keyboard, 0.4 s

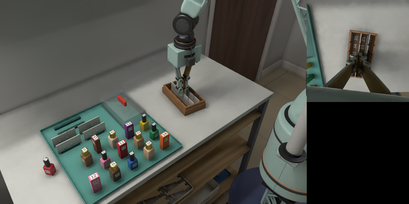R 118 769 995, 0 100 0, 88 0 47, 1. Base. Camera 827, -1 64 77, 100 2 0

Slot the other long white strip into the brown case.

> z15
